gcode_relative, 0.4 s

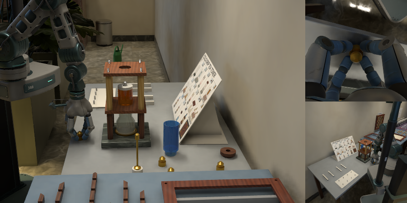R 433 -19 741, 0 1 -100, -8 100 1, 26, tips 0 -22 157, 23 0 157, 0 23 158, -22 0 158. Base. Camera 1479 -1173 1459, -49 80 -35, 85 52 0

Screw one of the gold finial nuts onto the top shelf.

G91 G1 X0.1 Y-0.1 Z-1.5 A0.0 B0.0 C0.0 S7.0
M100 (thumb) 0.0 9.5 -3.0
M100 (index) -13.9 0.0 -5.2
M100 (middle) 0.0 -14.2 -5.1
M100 (ring) 13.0 0.0 -5.1
